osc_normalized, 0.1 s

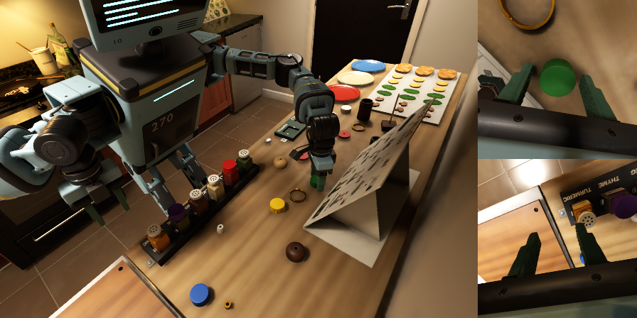R 341 -375 1037, 0 1 -100, 16 99 1, 48. L 614 141 858, 1 -1 -100, -66 75 -1, 64. Base. Camera 843 -455 1479, -53 56 -64, 77 62 -10

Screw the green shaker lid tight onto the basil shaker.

[0.000, 0.000, 0.000, 0.000, 0.000, 0.000, 0.12, 0.001, -0.003, 0.001, 0.000, 0.000, 0.000, 0.37, 0.000, 0.000, 0.000]
